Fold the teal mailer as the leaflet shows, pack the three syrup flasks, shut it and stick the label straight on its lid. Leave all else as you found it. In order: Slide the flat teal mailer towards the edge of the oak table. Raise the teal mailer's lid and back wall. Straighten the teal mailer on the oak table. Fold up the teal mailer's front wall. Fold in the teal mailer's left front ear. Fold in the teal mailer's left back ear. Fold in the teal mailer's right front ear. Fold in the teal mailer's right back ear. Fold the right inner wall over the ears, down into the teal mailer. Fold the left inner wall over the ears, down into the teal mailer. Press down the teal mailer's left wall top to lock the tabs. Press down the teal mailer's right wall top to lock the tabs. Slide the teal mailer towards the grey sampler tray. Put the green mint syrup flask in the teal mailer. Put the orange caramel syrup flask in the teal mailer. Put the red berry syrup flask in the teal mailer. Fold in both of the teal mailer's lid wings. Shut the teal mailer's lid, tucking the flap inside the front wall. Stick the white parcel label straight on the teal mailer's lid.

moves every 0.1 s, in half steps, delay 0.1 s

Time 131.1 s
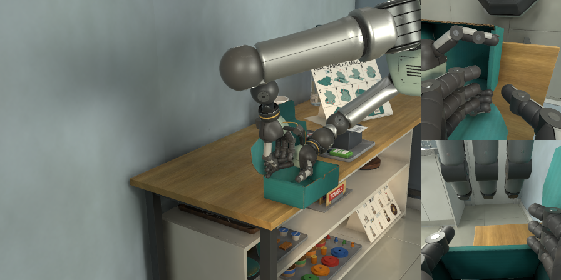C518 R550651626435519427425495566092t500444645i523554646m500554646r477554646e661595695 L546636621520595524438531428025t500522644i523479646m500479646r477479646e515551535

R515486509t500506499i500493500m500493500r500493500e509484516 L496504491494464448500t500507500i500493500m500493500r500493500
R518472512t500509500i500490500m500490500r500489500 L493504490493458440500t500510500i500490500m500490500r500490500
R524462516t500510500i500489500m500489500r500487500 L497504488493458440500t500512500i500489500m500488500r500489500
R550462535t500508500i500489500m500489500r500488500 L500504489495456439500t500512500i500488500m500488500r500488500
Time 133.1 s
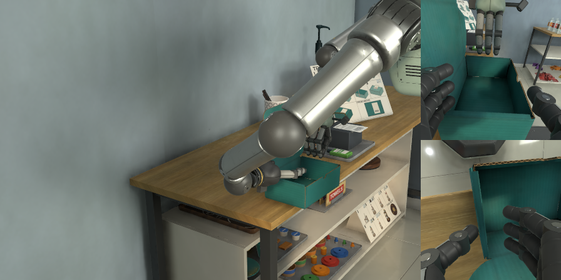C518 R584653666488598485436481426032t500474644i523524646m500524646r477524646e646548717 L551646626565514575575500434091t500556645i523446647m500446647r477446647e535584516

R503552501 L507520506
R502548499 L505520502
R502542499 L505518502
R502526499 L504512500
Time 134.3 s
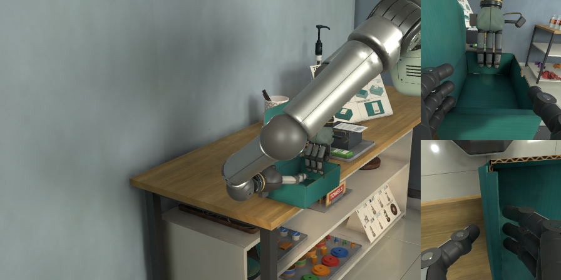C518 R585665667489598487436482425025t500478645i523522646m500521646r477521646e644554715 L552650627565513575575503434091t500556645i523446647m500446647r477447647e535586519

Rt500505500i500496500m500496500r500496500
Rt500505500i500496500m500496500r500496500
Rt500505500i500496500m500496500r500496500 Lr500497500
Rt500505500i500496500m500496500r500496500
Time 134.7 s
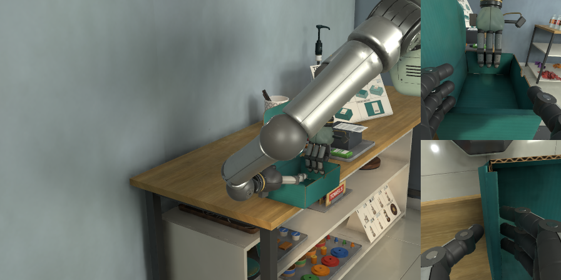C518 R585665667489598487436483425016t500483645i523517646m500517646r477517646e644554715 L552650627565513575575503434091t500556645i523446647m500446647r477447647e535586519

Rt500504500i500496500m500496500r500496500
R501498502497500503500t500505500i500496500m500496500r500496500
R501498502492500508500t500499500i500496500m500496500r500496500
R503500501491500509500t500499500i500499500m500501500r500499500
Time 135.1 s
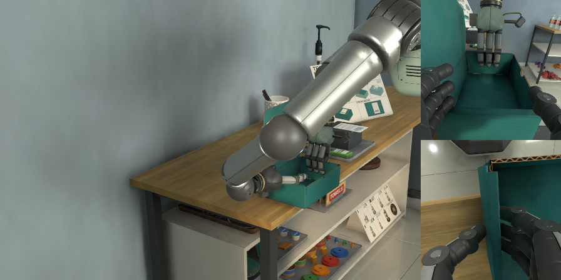C518 R585664667486598484436479426010t500486645i523513647m500513647r477513646e646554716 L552650627565513575575503434091t500556645i523446647m500446647r477446647e536586519

R503500501492500506500t500508497i500497499m500497499r500497499
R503500501495500504500t500517492i500493497m500493497r500494497
Rt500523489i500490496m500489496r500490496
Ri500489495m500489495
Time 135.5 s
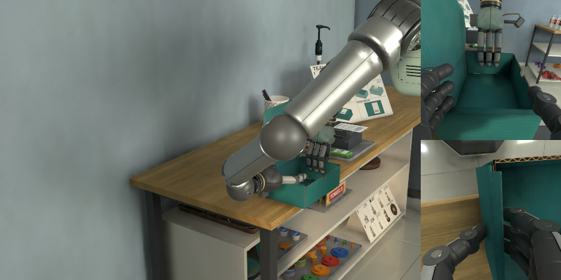C518 R585665667483597481437474427007t500488644i523513646m500513646r477513646e650555717 L552650627565513575575503434091t500556645i523446647m500446647r477446647e536586519

R500498500t500520490r500489496 Lr500497499
hold
Rm500490496
Rr500491496 L504504498
R499498498503500497500 L507488501r500497500
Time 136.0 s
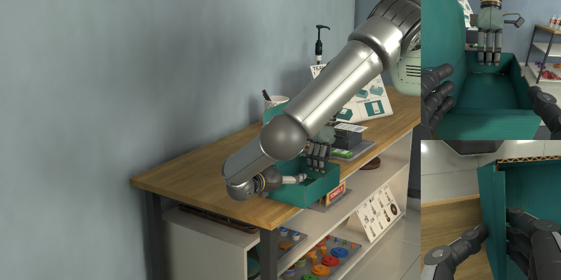C518 R586665667483597481437474427004t500489644i523512646m500511646r477511646e650555717 L552650627565513575575503434091t500556645i523446647m500446647r477446646e536586519

R499498498506500493500 L515470509e497488488
R499498498508500492500 L528466523495500498500r500499501
R501498497508500494500 L538476538496500502500r500502501
R504498498507500497500 L548486553497500503500
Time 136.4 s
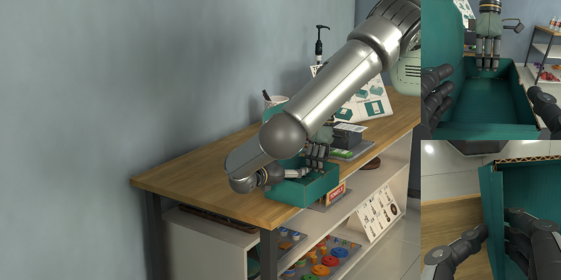C518 R585665667488598485436480426004t500489644i523511645m500511646r477511646e645554715 L556645631565515575576500435091t500556645i523446647m500446647r477443646e536585517

L552492564495500504500
L551496567493500505500
L554496568495500504500
L553500562497500503500
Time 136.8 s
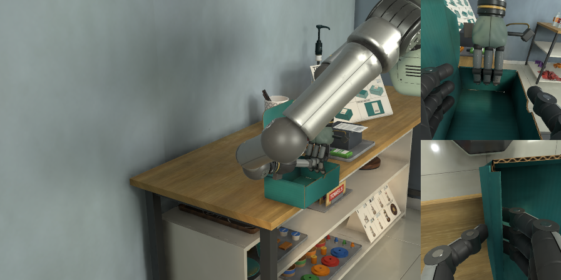C518 R585664667489599487436483425004t500489644i523511645m500511646r477511645e644554715 L567644645564520574575500434091t500556645i523446647m500446647r477445647e537591525

L550506554
L549508551e511522545
L549508551e514520546
L548508553e517522547
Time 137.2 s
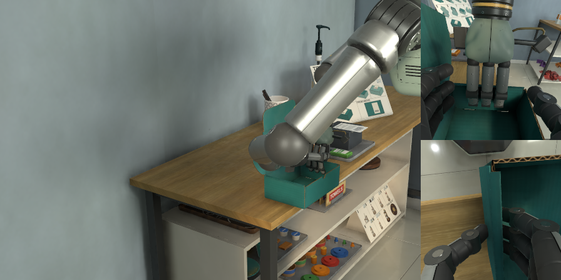C518 R585664667488598487436483425004t500489644i523511645m500511646r477511645e644554715 L578645657564521574575500434091t500556645i523446647m500446647r477445647e540596535

L546508550e518522547
L528512529e513514529
L510516509e507506516
L501520497
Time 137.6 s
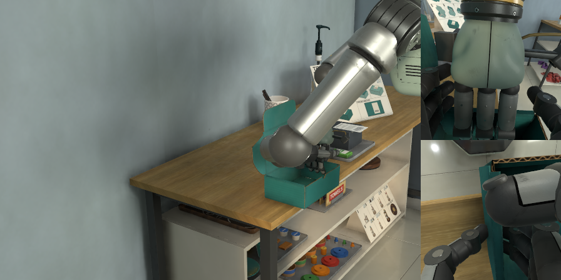C518 R585665667488598487436483425004t500489644i523511645m500511646r477511645e644554715 L586648666564521574575500434091t500556645i523446647m500446647r477445647e543599542

L500518496
L501520497
L500524496
L499526494
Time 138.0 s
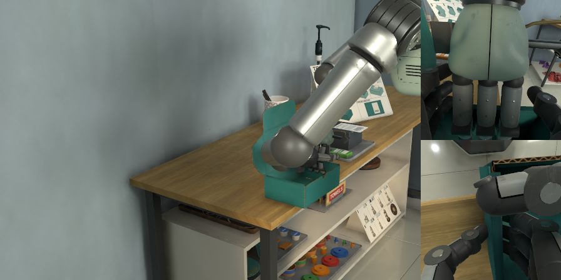C518 R585665667489599487436483425004t500489644i523511645m500511646r477511646e644554714 L586650666564520574575503434091t500556645i523446647m500446647r477446647e544600543

L501530493r500499500
hold
R500496500 L499528494
Lr500498500
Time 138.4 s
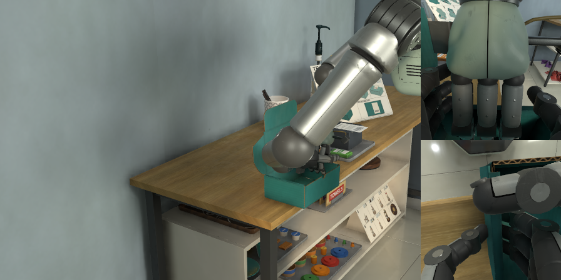C518 R585665667489599487436483425004t500489644i523511646m500511646r477511646e644554714 L586650666563519575575506435091t500556645i523446647m500446647r477448646e544600543

hold
Lr500497500
Lr500496500
Rt500516493i500491497m500491497
Rt500513494i500493497m500493497r500493497 L500528491
Rt500510496i500494498m500494498r500495498 L499530492r500496501
Rt500508496i500495498m500495498r500496498 Lr500496501
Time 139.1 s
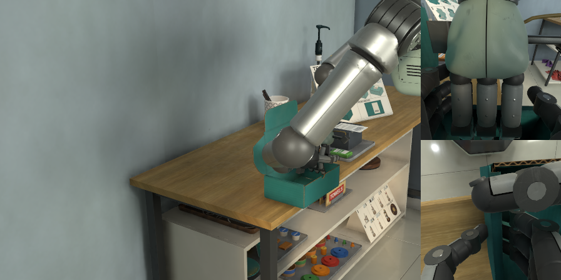C518 R585665667489599487436483425005t500489644i523512646m500511646r477511646e644554714 L586650666563519575575506435091t500556645i523446647m500446647r477447646e544600543

Rt500507497i500496499m500496499r500497499 L499526492
Rt500506498i500497499m500497499 L498508490r500495500
Rt500506498r500498499 L494488487
Rt500505498i500497499 L491470489
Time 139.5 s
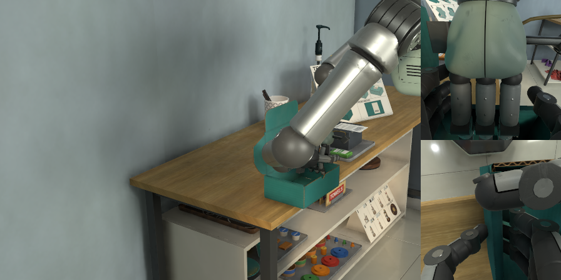C518 R585665667488598487436483425006t500489644i523512646m500512646r477512646e644554714 L585649665564521574575503434091t500556645i523446647m500446647r477444647e544600541

R503498503t500504499m500497499 L486460489
R504498509i500498499 L481468487500500496500r500501500
R506498519t500503499 L471482484r500503500
R509498535500498500500m500498499 L462492484501500497500
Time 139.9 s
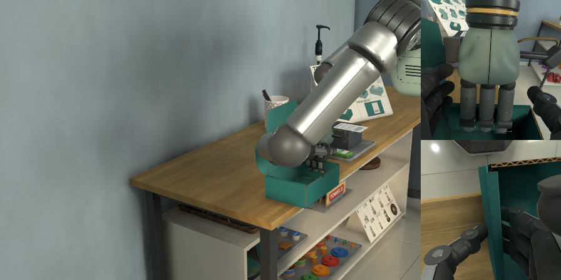C518 R585664669489599487436483425006t500488645i523512646m500512646r477513646e645554715 L580643663564520574576501435091t500556645i523446647m500446647r477444647e541597538

R508498549 L461496486503498497500
R510500563t500503499i500499500 L461498486503498497500
R512500571r500497499 L462498484503498497500
R513498575500498500500e525482511 L462496484
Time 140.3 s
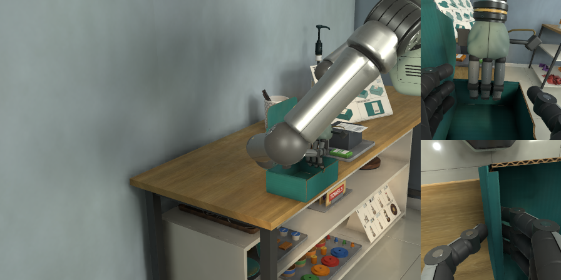C518 R587665683489599487437483425006t500488645i523513646m500512646r477513646e652551718 L571643660563517575577500436091t500556645i523446647m500446647r477445647e539595536

R513498573t500502499i500498499 L464496483503500497500
R511498565500498500500 L460496485503498497500
R510500552 L463496486504498498500e488486499
R507498541 L478496490
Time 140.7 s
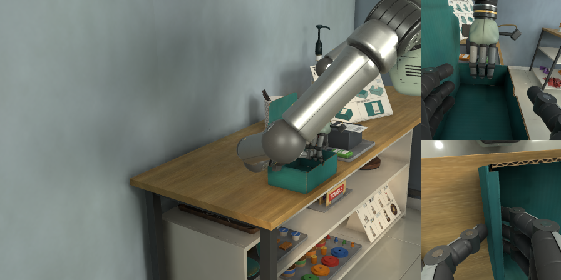C518 R590665697489598486438483424007t500488645i523512646m500512646r477513646e656549720 L563642657563514576577500436091t500556645i523446647m500446647r477445647e537593534

R504498529t500504498m500497499 L494498496
R504500514r500496499
Rt500505499
Rt500505499i500497500
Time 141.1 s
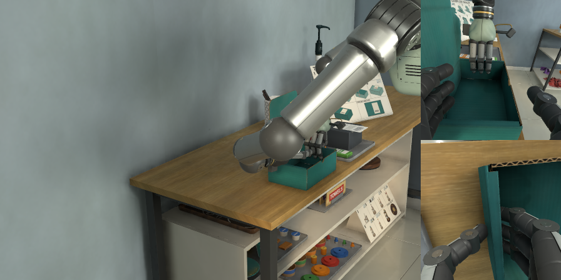C518 R590665701489599486438483424006t500488644i523512646m500512646r477512646e657548720 L562642656563514576577500436091t500556645i523446647m500446647r477445647e537592534

Ri500497499m500496499
hold
Rt500504499i500498499m500497499r500497499
R499498498t500503499m500498499r500498499 L504498498
Rt500502499i500499499
Ri500499500m500499500 L502498499
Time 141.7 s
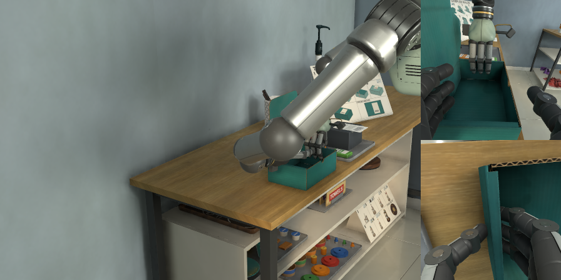C518 R590665701489599487438483424007t500488645i523512646m500512647r477512646e657548720 L562642656563514576577500436091t500556645i523446647m500446647r477445647e537592534

R501498497
Rt500502499i500499500
Rm500498499
Rt500501500i500499500m500499500r500499500 L487494481501506513500
Rt500501500i500500499m500501500r500501500 L462488453502520534500
Rt500499500i500501500 L444484433503528551500
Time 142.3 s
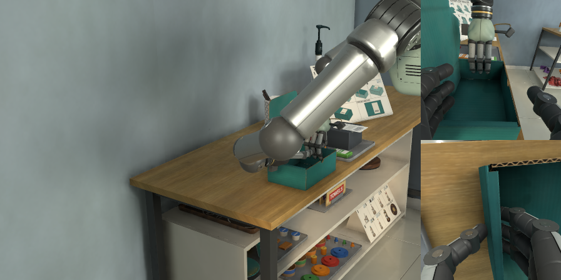C518 R590665701489599487438483424007t500488645i523513647m500513647r477513646e657548720 L560641654565518574574506433091t500556645i523446647m500446647r477445647e533587533

Rm500501500r500501500 L439482426503530556500
R502492499t500498500i500502500m500501500r500501500 L441482426503532557500
R505478502m500502500r500502500 L444482427503532556500
R506464504t500494500i500505500m500505500r500505500 L444482427501532556500
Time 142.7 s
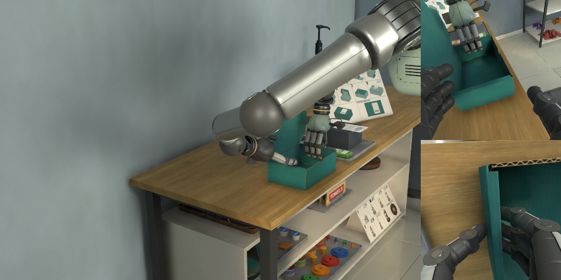C518 R590664701489599487438483424010t500486645i523514646m500514647r477514646e658547720 L547639638566545560549535420091t500556645i523446647m500446647r477445647e523570527

R507456506t500491500i500508500m500508500r500508500 L444482427501532556500e475426478
R510452507t500489500i500510500m500510500r500510500 L444482428503532556500e481430476
R510450507498500501500i500507500m500507500 L446482428503532556500
R520444515493504505500r500504500 L446484428503532556500
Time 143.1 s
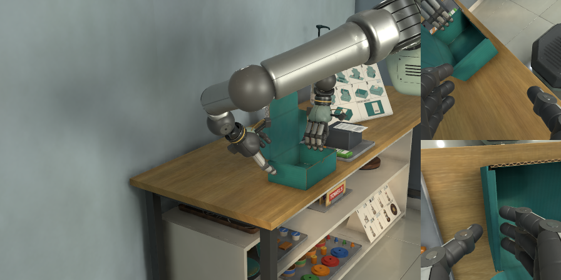C518 R592654702489598486438483424027t500478645i523522646m500522647r477522646e662542722 L534636622554570547511550414091t500556645i523446647m500446647r477445647e519555520

R538434527486512513500r500501500 L446484428501532556500
R558426538480518520500e624470504 L449484429501530556500
R572422545474522525500 L451484428503530556500
R557438536478518520500 L464488444502524543500
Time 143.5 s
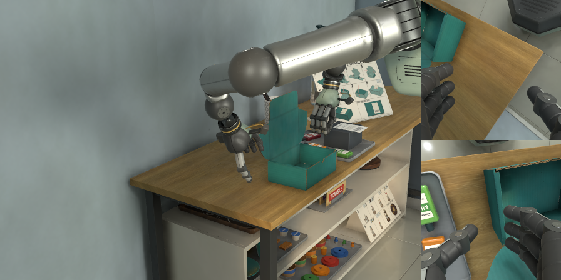C518 R600639709476594477433467433033t500474645i523524647m500525647r477525647e689536722 L521633606530587539470547417091t500556645i523446647m500446647r477445647e522546508

R527472517490508511500 L482492475500512520500
R502494504
hold
hold
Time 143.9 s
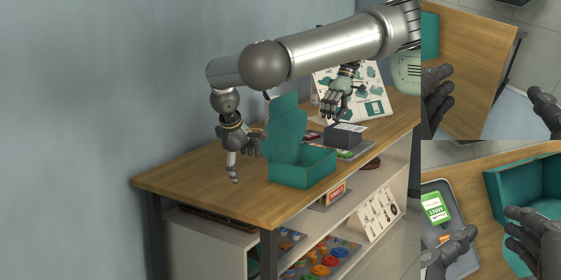C518 R606633713468590472432457440033t500474645i523524647m500525647r477525647e696536720 L517632601520591537456542420091t500556645i523446647m500446647r477445647e523545506

hold
R507498497
R507498497 L505496498
R505498498 L504498498
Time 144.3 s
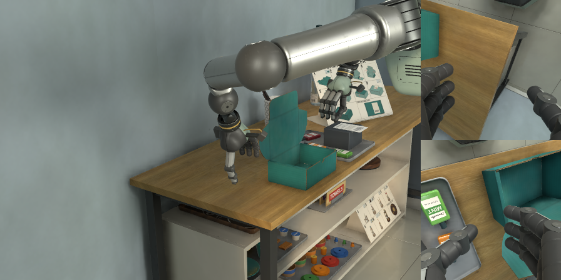C518 R606633712468590472432457440033t500474645i523524647m500525647r477525647e696536720 L517632601520591537457542420091t500556645i523446647m500446647r477445647e523545505

hold
hold
hold
L504498498
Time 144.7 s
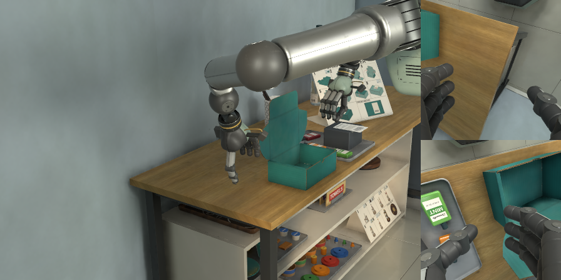C518 R606633712468590472432457440033t500474645i523524647m500525647r477525647e696536720 L517632601521591537457542420091t500556645i523446647m500446647r477445647e523545505

B501495500
B502483500
L503498501 B504467501
B505455501
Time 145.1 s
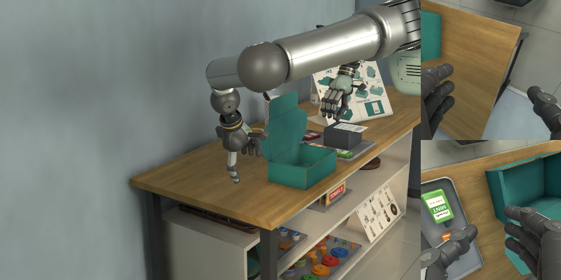C518 R609633717468591472432458439033t500474645i523524647m500525647r477525647e700536726 L520632605521590537457543420091t500556645i523446647m500446647r477445647e527545511

B506446500
B506443500
B506446501
B505454501
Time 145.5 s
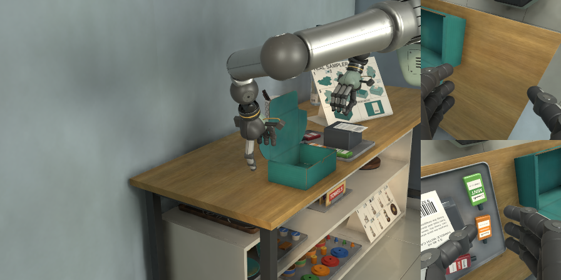C518 R623634739468590471433457440033t500474645i523524647m500525647r477525647e713536746 L535631627520591537457542420091t500556645i523446647m500446647r477445647e540545531

B504465501
B503480500
hold
hold
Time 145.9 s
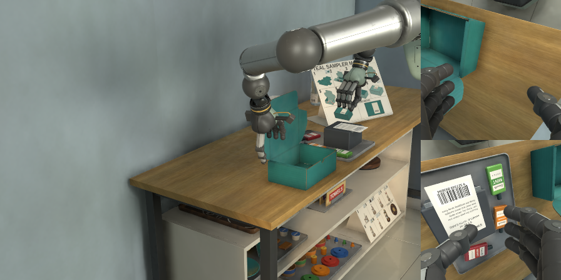C518 R629634748468590471433457440033t500474645i523524647m500525647r477525647e718536755 L540632636520591537457542420091t500556645i523446647m500446647r477445647e546545540

hold
hold
L506496504501500502500
L504496505
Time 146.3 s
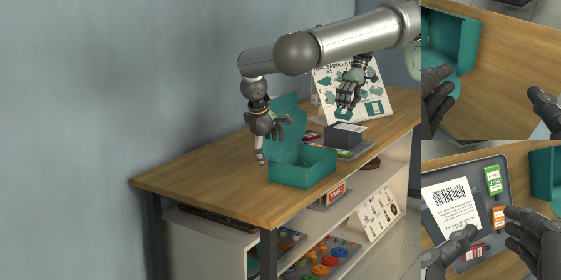C518 R628633746468591472433458440033t500474645i523524647m500525647r477525647e718536755 L539632634520591537457542420091t500556645i523446647m500446647r477445647e546545539

hold
hold
hold
hold
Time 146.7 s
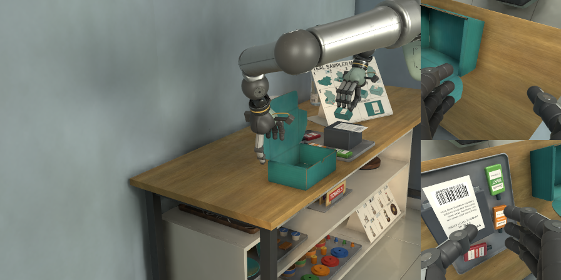C518 R628633747468590472433457440033t500474645i523524647m500525647r477525647e718536755 L539632635520591537457542420091t500556645i523446647m500446647r477445647e546545539

R486524447522488480500t500498500i500502500m500502500r500502500
R473550398541476460500t500494500i500506500m500506500r500505500
R467560390544476461500t500491500i500509500m500509500r500509500e322526508
R470564406535480469500t500489500i500510500m500510500r500510500
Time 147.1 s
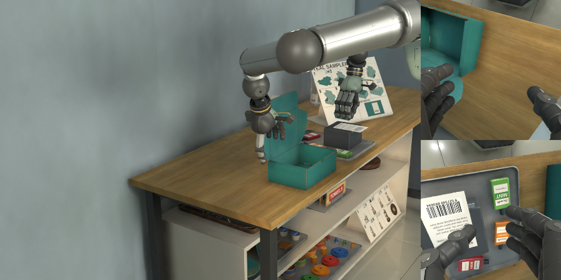C518 R624642731491599491435487425042t500470645i523529647m500529647r477529647e693538757 L539632635520591537457542420091t500556645i523446647m500446647r477445647e546545539

R483572431521488482500
R495574459510496493500
R503548483
R503514497
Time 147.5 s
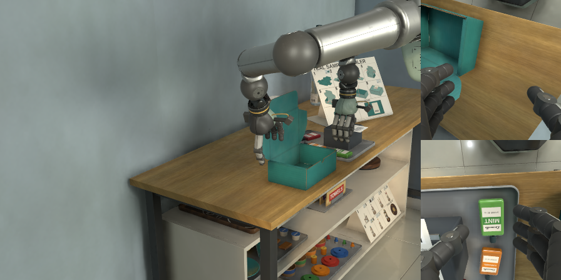C518 R621656721500600501439500421056t500462645i523536647m500536647r477536647e675547754 L539632635520591537457542420091t500556645i523446647m500446647r477445647e546545539

hold
hold
hold
hold
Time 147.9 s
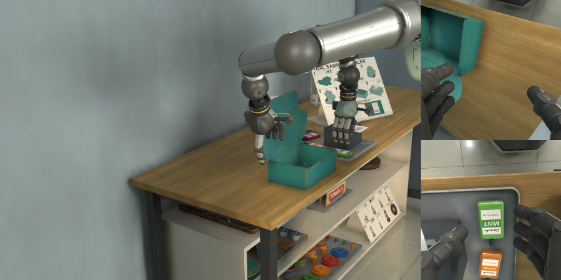C518 R621657721500600500439500421056t500462645i523536647m500536647r477536647e675547754 L539632635520591537457542420091t500556645i523446647m500446647r477445647e546545539

R501498502
R499500503
hold
hold
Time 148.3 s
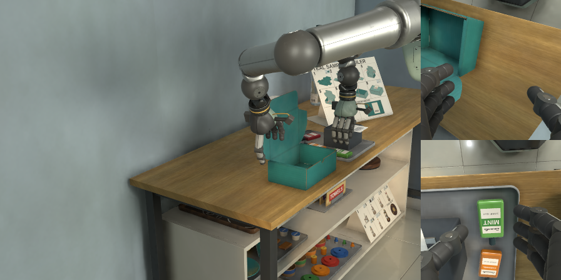C518 R620657721500600500439500421056t500462645i523536647m500536647r477536647e675547754 L539632635520591537457542420091t500556645i523446647m500446647r477445647e546545539

hold
R505528502500502500500
R505556502500506500500
R503556503
R501542502500502500500
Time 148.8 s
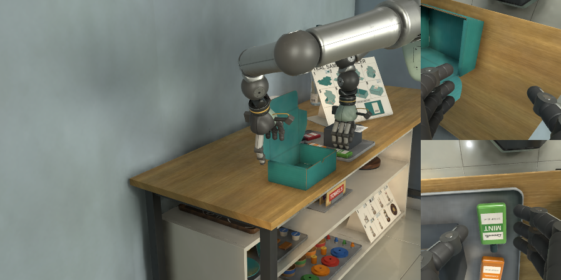C518 R621664722500600500437500422056t500462645i523536647m500536647r477536647e674553752 L539632635520591537457542420091t500556645i523446647m500446647r477445647e546545539

R503532501
R503526501e494508496
R502516499t500500499
hold
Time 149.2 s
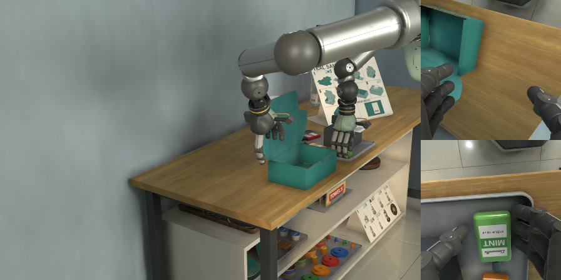C518 R621671722500600500437500423056t500462645i523536647m500535647r477536646e673555751 L539632635520591537457542420091t500556645i523446647m500446647r477445647e546544539

R503502501m500501500
hold
Rt500502500i500498500m500498500r500499500
Rt500505500i500495500m500495500r500495500
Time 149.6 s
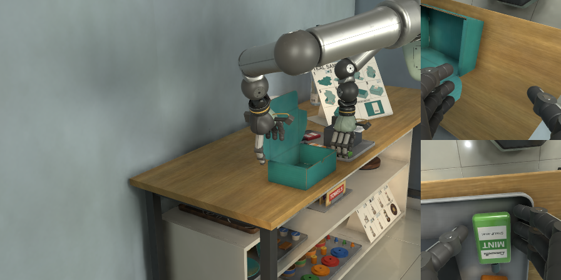C518 R621671722500600500437500423056t500462644i523536646m500535646r477536646e673555751 L539632635520591537457542420091t500556645i523446647m500446647r477445647e546545539

Rt500509500i500491500m500491500r500491500
Rt500511500i500489500m500490500r500490500
Rt500503500i500498500m500499500r500499500
Rt500506499i500498500m500498500r500498500
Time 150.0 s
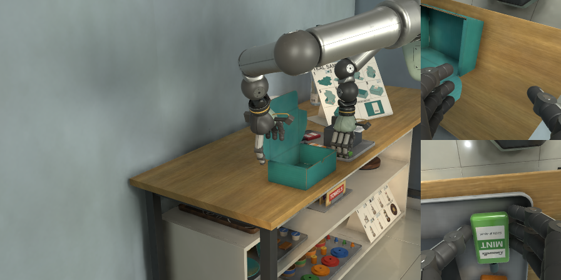C518 R621671722500600500437500423044t500469645i523530647m500530646r477530646e673555751 L539632635520591537457542420091t500556645i523446647m500446647r477445647e546545539

Rt500508498i500498499m500497499r500497499
Ri500497499
Rt500508498i500495499m500495499r500495499
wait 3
R503498501
R503482501
R503458501
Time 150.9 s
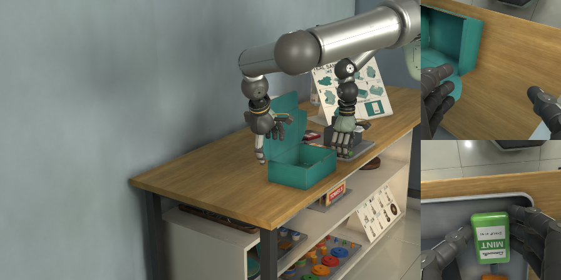C518 R621670722500600500437500423042t500470644i523529646m500529646r477529646e673554752 L539632635520591537457542420091t500556645i523446647m500446647r477445647e546545539

R502432499
R502416499
R497414493
R488422483e488460503
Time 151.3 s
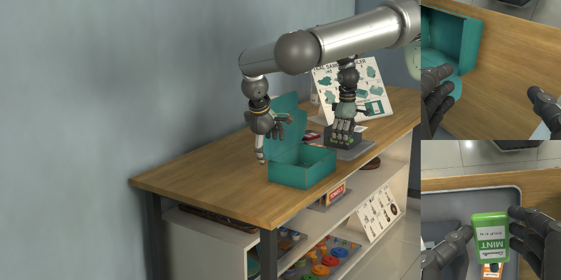C518 R620653721500600500437500423042t500470644i523529646m500529646r477529646e676546754 L539632635520591537457542420091t500556645i523446647m500446647r477445647e546544539

R471440465e460466494
R452458447
R434476424500500500500
R422492412
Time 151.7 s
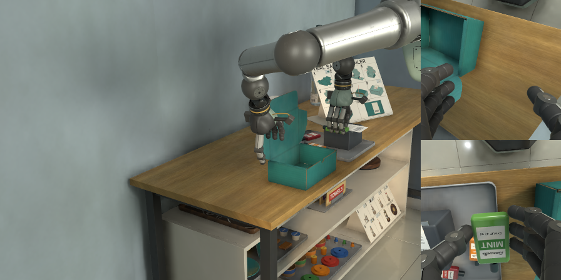C518 R610644710500600500437500423042t500470644i523529646m500529646r477529646e663542750 L539632635520591537457542420091t500556645i523446647m500446647r477445647e546545539

R419500407
R418500403501498502500e392508429
R418500403e392486419
R418500407e400488411
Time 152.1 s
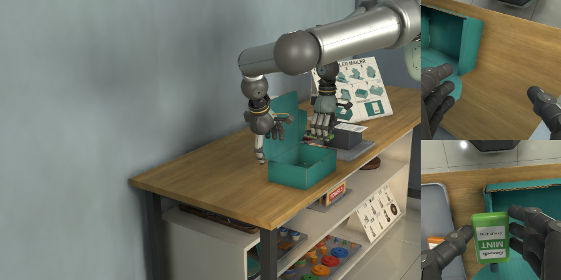C518 R591644689500600501437500422042t500470644i523529646m500529646r477529646e639542735 L539632635520591537457542420091t500556645i523446647m500446647r477445647e546544539

R417500406501500502500e413502407
R424504411e429512409
R445526435
R471546465
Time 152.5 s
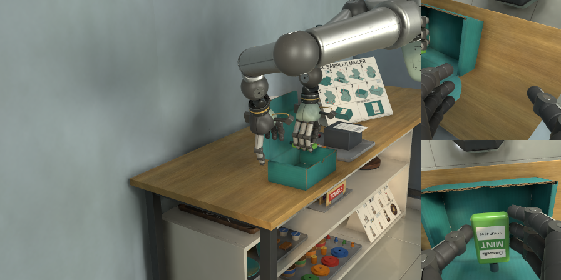C518 R574649670500600501437501422042t500470644i523529646m500529646r477529646e623545716 L539632634520591537457542420091t500556645i523446647m500446647r477445647e546544539

R491534489
R499510498
hold
hold
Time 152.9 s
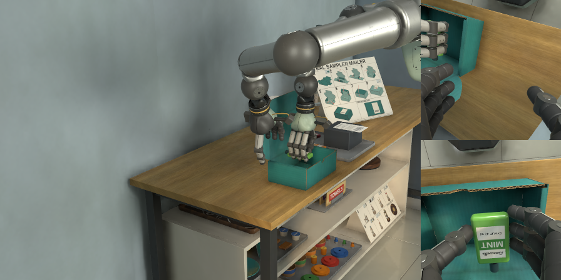C518 R573652669499600501437500422042t500470644i523529646m500529646r477529646e622548713 L539632635520591537457542420091t500556645i523446647m500446647r477445647e546545539

R504530500
R503562501
R503566501
R503556501498500501500
